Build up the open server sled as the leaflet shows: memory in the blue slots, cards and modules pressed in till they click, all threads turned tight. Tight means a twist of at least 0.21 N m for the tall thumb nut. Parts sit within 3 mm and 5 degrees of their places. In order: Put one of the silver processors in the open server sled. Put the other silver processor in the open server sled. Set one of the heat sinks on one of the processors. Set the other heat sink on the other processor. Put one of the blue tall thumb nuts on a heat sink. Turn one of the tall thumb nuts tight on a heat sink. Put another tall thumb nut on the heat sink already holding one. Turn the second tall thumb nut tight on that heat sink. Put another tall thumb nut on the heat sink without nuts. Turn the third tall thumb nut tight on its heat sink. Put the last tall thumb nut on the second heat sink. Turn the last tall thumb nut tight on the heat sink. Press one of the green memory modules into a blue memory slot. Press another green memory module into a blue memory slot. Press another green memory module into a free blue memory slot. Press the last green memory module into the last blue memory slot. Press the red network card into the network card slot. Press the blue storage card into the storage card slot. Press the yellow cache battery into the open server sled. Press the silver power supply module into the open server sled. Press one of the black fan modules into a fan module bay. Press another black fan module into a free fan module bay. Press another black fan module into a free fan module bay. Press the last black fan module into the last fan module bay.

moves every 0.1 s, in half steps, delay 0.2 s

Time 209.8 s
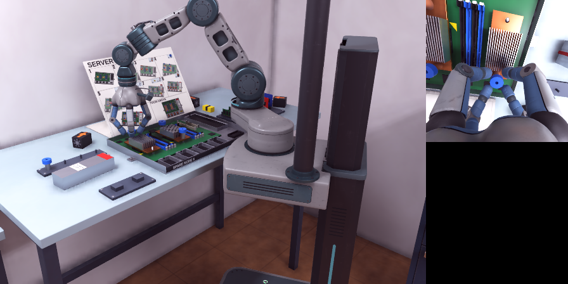C523 R431629586501600500404500472035t500473657i527500658m500527657r473500658e494529584

R500500500500384500500
R502500499500384500500
R500500500500384500500
R500500500500382500500
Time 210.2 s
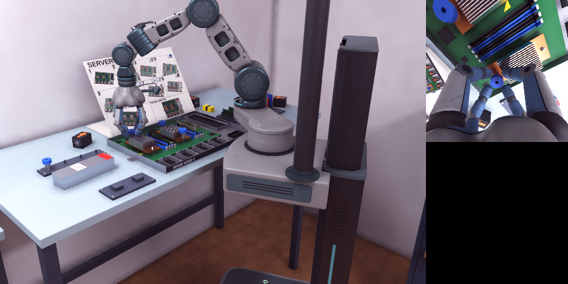C523 R431629586500600500457500410035t500473657i527500658m500527657r473500658e495530584

R500500500500382500500
R500500500500384500500
R500500500500384500500t500505500i494500500m500495500r505500500
R500500500500384500500e504510502
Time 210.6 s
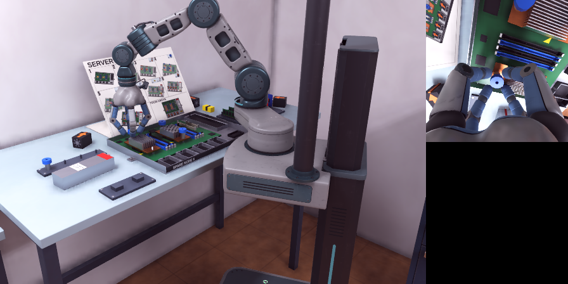C523 R431629586500600500539500408035t500473657i527500658m500527657r473500658e495530584

Rt500505500i494500500r505500500
R500500500500522500500t500505500i499500500m500495500r505500500
R500500500500590500500t500505500m500495500r505500500
R500500500500614500500t500501499i496500498m500499499r502500499
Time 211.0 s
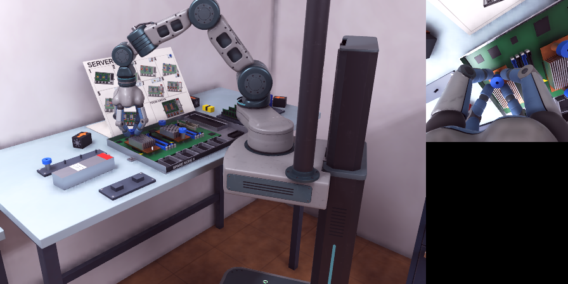C523 R431629586501600500590500456026t500478658i522500658m500523657r477500658e495532585

R500500500500616500500t500504497i489500495m500493496r506500496
R502500499500616500500t500508495i484500493m500488493r512500493
R500500500501618502500t500511495i483500492m500485493r515500492
R499498498500618500500
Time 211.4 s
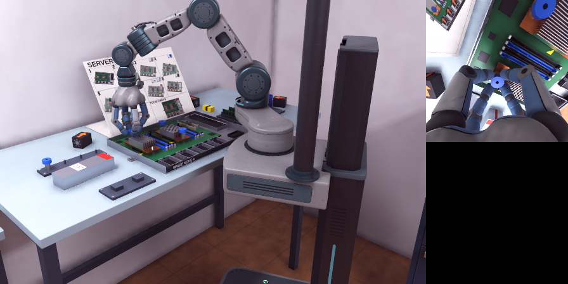C523 R431629586501600500539500408024t500479658i522500658m500522657r479500658e495531584

R499498498500616500500
R499498498500616500500t500509496e500500500
R500498500500616500500m500487494
R500498500500616500500
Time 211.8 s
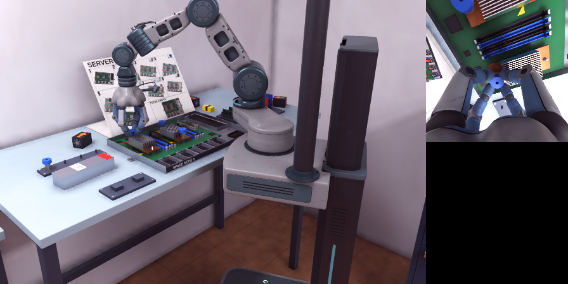C523 R431629587500600500457500410022t500480657i520500657m500520657r480500657e494530584

R499498498500616500500
R499498498500616500500
R499498498500616500500
R499498498500618500500e503500501
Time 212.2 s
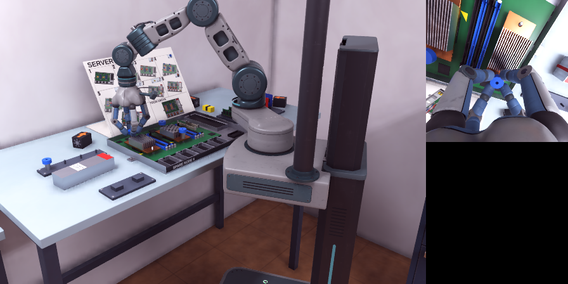C523 R431629587500600500404500471022t500480657i520500657m500520657r480500657e494529584

R499498498502618499500
R500498500500616500500
R499498498500616500500
R499496498501616502500
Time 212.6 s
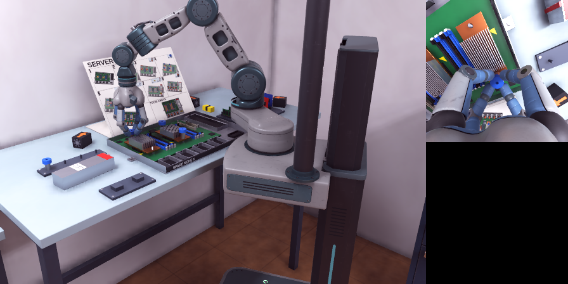C523 R431629586501600500415501552022t500480657i520500657m500520657r480500657e494529584

R499498498500616500500
R499498498500616500500
R500498500500616500500e500500500
R500498500502616499500
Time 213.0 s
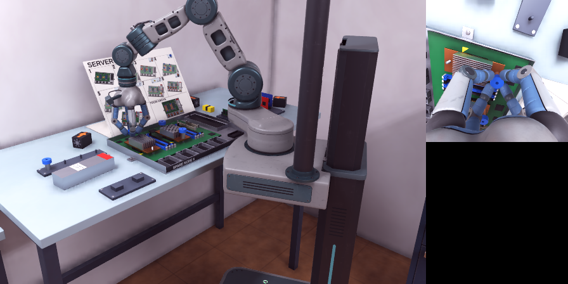C523 R431629586500600500481500598022t500480657i520500657m500520657r480500657e493528583

R500496500500616500500
R499498498500618500500
R499498498501618502500
R500496500502616499500
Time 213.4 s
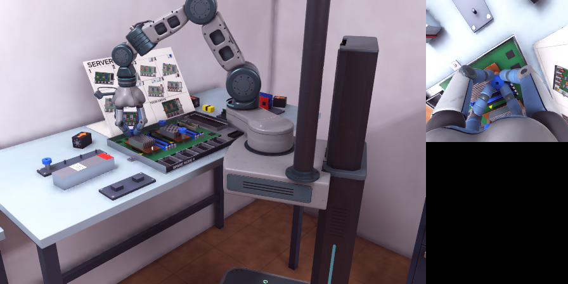C523 R431629586501600500560500580022t500480657i520500657m500520657r480500657e493527582

R500496500500590500500
R500498500500548500500
hold
hold
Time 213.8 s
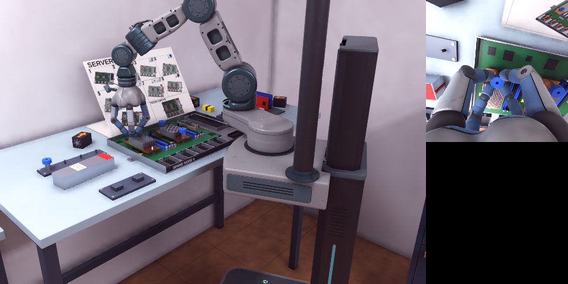C523 R431629586501600500599499515022t500480657i520500657m500521657r480500657e492526581

hold
Rt500505498i492500497m500493497r507500497
Rt500501500i501500500m500501500r501500500
Rt500498500i502500500m500502500r498500500
Rt500496500i504500500m500504500r496500500
R500498500t500496499i504500499m500504499r496500499
Rm500503500
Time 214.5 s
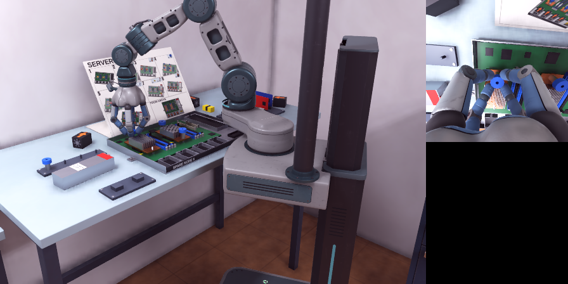C523 R431629586500600500600500509025t500479657i522500658m500522657r479500657e492526581

Rt500497500i503500500r498500500
Rr498500501
R502500499500474500500e504506507
R502500499500430500500m500501500
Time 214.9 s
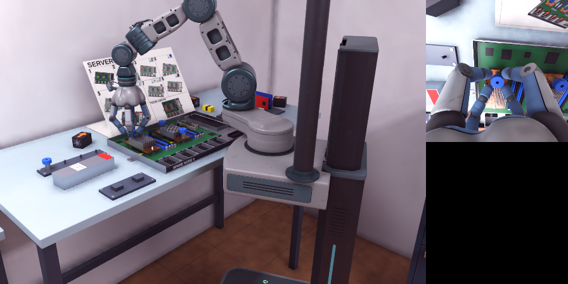C523 R431629586500600500600500509033t500474657i526500657m500526657r475500657e492526581

R501500502500396500500
R500500500500384500500
R500500500500384500500
R500500500500384500500
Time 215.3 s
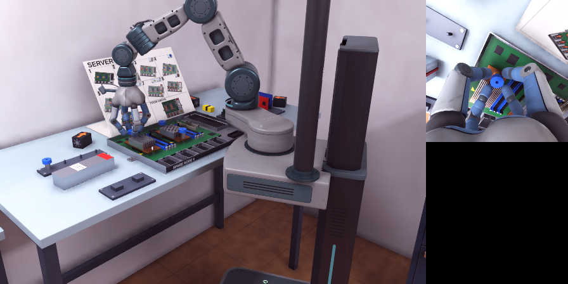C523 R431629586500600500581500558034t500474657i527500657m500527657r474500658e493527582

R500500500499384498500
R499500498499382498500
R500500500500382500500
R501500502498384501500e508508509
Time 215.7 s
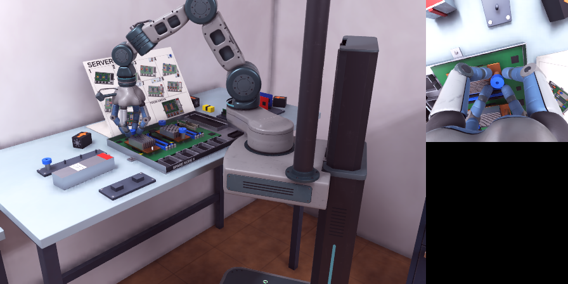C523 R431629586501600500511500599035t500474657i527500657m500527657r474500658e493527582

R500500500500384500500
R501500502500384500500
R499500498499382498500
R499500498499382498500
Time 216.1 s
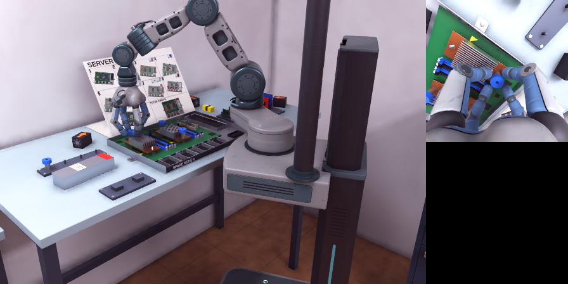C523 R431629586500600500433500575035t500474657i527500657m500527657r474500658e494528583

R500500500500384500500
R500500500500384500500
R500500500500384500500
R500500500500382500500
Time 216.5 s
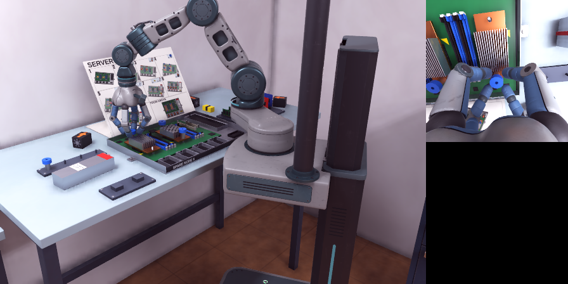C523 R431629586500600500400500500035t500474657i527500657m500527657r474500658e494529584

R500500500500382500500e505508504
R500498500500384500500
R501500502500384500500
R500500500500382500500
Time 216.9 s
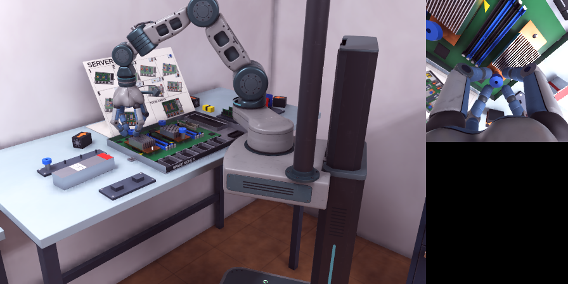C523 R431629586500600500433500425035t500474657i527500657m500527657r474500658e494530584

R500500500500382500500
R500500500500384500500
R500500500500384500500
R500500500500384500500
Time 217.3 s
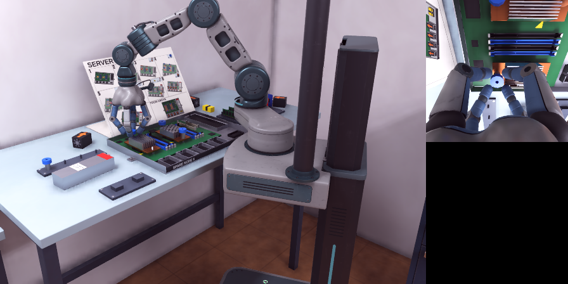C523 R431629586500600500511500401035t500474657i527500657m500527657r474500658e495530584

R502500499500382500500t500504500i495500500m500496500r505500500e504508502
R500500500500382500500
R500500500500434500500i495500500m500496500r505500500
R498500501500524500500t500504500i495500500m500496500r505500500
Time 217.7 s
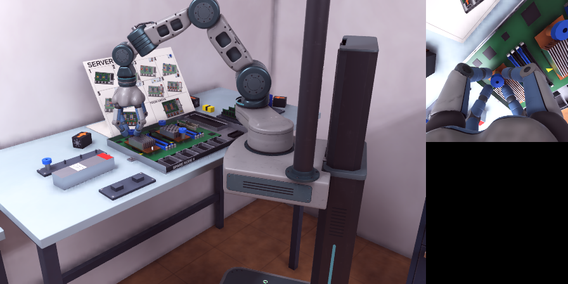C523 R431629586500600500582500442031t500475657i525500658m500525657r475500658e495531585

R500500500500590500500i499500500m500496501r505500500
R500498500500614500500t500504501m500496501r505500500
R500500500500616500500t500501500i496500498m500498499r504500498
R500500500502616499500t500505497i489500495m500492495r509500495
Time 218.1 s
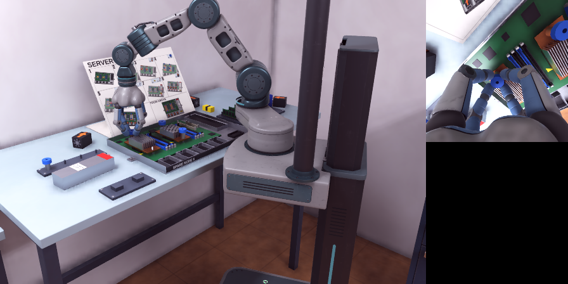C523 R431629586500600500568500426024t500479657i522500658m500522658r479500658e495531585

R502500499502616499500t500508495i483500492m500487492r514500492e502502499
R502500499500618500500t500509495i483500492m500486492r516500492
R502498499500618500500m500487494
R500498500500616500500
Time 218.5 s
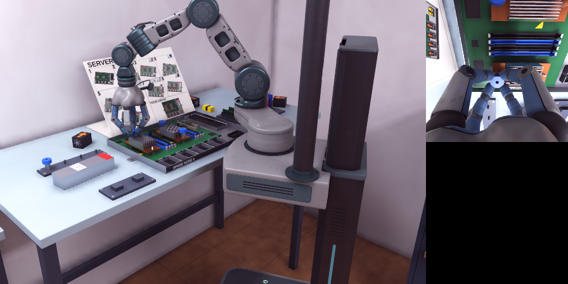C523 R431629586501600500491500400022t500480657i521500657m500520657r481500657e495530584

R502498499500616500500
R502498499500616500500
R501498497500616500500
R501498497500616500500
